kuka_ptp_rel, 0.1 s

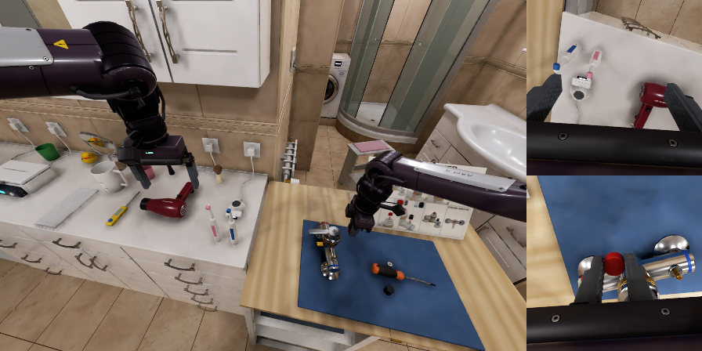R joints 95 50 -114 85 -69 4 49, 522 -313 139, 1 0 -100, -97 24 -1, 22. L joints 144 35 -133 101 -76 39 144, 485 225 401, 0 0 -100, 0 100 0, 110. Torso joints 833. Base. Camera 140 -1 731, 75 0 -66, 0 -100 0

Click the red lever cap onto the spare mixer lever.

R: PTP_REL {A1 2.25, A2 -0.92, A3 -0.36, A4 2.10, A5 -1.11, A6 0.92, A7 2.77}
R: GRIP(0.1)
L: PTP_REL {A1 0.04, A2 0.00, A3 -0.02, A4 -0.04, A5 -0.04, A6 0.05, A7 -0.07}
